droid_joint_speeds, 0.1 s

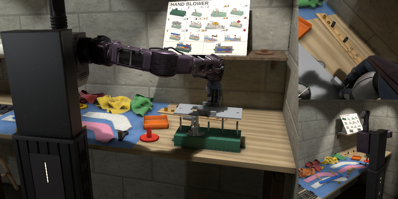R joints 98 119 -104 87 106 -60 -39, 221 -587 165, -14 3 -99, 99 3 -14, 1, tips 13 32 104, 17 45 105, 3 45 105, -10 44 101, -22 42 91. Torso joints 706. Base. Camera -1067 -665 579, 92 25 -29, 25 -97 -4

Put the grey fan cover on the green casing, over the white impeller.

[0.03, -0.01, -0.12, -0.01, 0.01, 0.09, -0.03, 1.00, 0.000, 0.000, 0.000, 0.000, 0.000, 0.000, 0.000, 0.000, 0.000, 0.000, 0.000, 0.000, 0.000, 0.000, 0.000, 0.000, 0.000, 0.000, 0.00]
